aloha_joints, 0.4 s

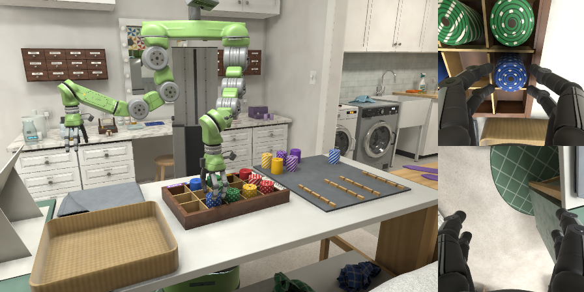R joints 74 -19 70 65 111 158 37, 179 -558 178, 0 0 -100, 100 1 0, 126, tips 18 -74 147, 18 74 147, -18 74 147, -18 -74 147. L joints -17 33 19 43 140 118 -2, 598 43 90, 0 0 -100, 94 35 0, 51, tips 19 33 147, 18 -34 147, -18 -34 147, -18 33 146. Torso joints 773. Base. Camera 1562 -40 535, -96 10 -27, 11 99 -1
[-0.304, 0.567, 0.339, 0.759, 2.439, 2.061, -0.035, 0.41, 0.019, 0.033, 0.147, 0.018, -0.034, 0.147, -0.018, -0.034, 0.147, -0.018, 0.033, 0.146, 1.284, -0.336, 1.222, 1.132, 1.934, 2.758, 0.640, 1.00, 0.018, -0.074, 0.147, 0.018, 0.074, 0.147, -0.018, 0.074, 0.147, -0.018, -0.074, 0.147, 0.773, 0.000, 0.000, 0.000]

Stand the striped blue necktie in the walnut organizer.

[-0.197, 0.242, 0.627, 0.967, 2.264, 2.340, -0.316, 0.40, 0.019, 0.033, 0.147, 0.018, -0.034, 0.147, -0.018, -0.034, 0.147, -0.018, 0.033, 0.147, 1.284, -0.337, 1.222, 1.132, 1.934, 2.758, 0.640, 1.00, 0.018, -0.074, 0.147, 0.018, 0.074, 0.147, -0.018, 0.074, 0.147, -0.018, -0.074, 0.147, 0.773, 0.000, 0.000, 0.000]
